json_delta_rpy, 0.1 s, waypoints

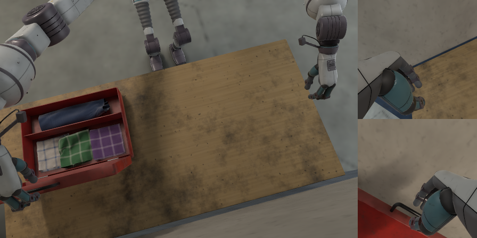R 994 -601 1253, 18 -2 -98, 98 -6 18, 28, tips 22 34 153, 30 82 154, 6 83 154. L 907 424 993, 14 -14 -98, -99 1 -14, 22, tips 22 -37 153, 30 -80 154, 6 -79 154. Base. Camera 1165 -187 2020, -29 6 -96, 30 95 -4

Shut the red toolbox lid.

{"right": {"position": {"x": 2.2, "y": -0.4, "z": -6.0}, "rotation": {"roll": -0.1, "pitch": -0.3, "yaw": -0.1}, "thumb": {"thumb_x": -0.1, "thumb_y": -0.4, "thumb_z": 0.1}, "index": {"index_x": 0.0, "index_y": 0.7, "index_z": 0.1}, "middle": {"middle_x": 0.5, "middle_y": -0.1, "middle_z": 0.0}}, "left": {"position": {"x": 0.3, "y": 0.0, "z": -0.3}, "rotation": {"roll": 0.5, "pitch": 0.2, "yaw": 0.0}, "thumb": {"thumb_x": 0.1, "thumb_y": 1.5, "thumb_z": 0.0}, "index": {"index_x": 0.0, "index_y": 0.2, "index_z": -0.1}, "middle": {"middle_x": 0.0, "middle_y": -0.1, "middle_z": -0.4}}, "base": {"forward": 0.1, "left": -0.3, "turn_left": 0.0}}
